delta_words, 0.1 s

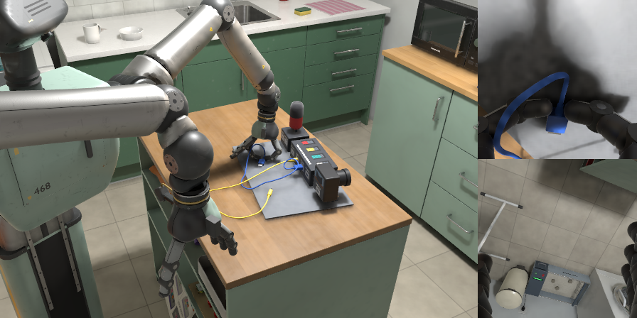R -79 620 613, 0 100 0, 66 0 76, 126, tips 0 -75 145, 23 74 147, 0 74 147, -23 74 147. L 77 890 1374, -8 98 -19, 98 4 -19, 10, tips 0 15 128, 23 -102 130, 0 -12 130, -23 -101 131. Base. Camera 900, 0 54 84, 100 0 0

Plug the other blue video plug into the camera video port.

R right 0 tipaway 0 L down 1 tipaway 0 close 7t500497500i500500501m500505500r500498498 B500500500
